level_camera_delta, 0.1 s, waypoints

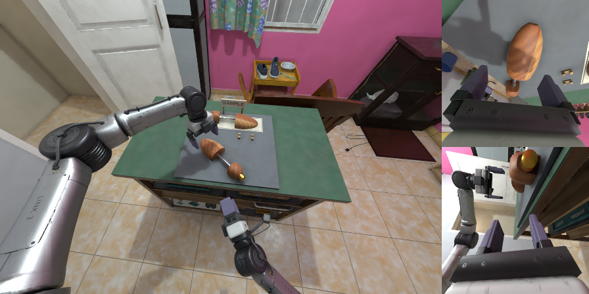R 26 553 129, -36 0 93, 30 95 12, 50. L -66 485 375, 16 97 -18, 73 0 68, 94. Camera 597, 0 83 56, 100 0 0

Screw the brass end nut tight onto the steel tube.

R500500500500500500500 L478477494500500500500
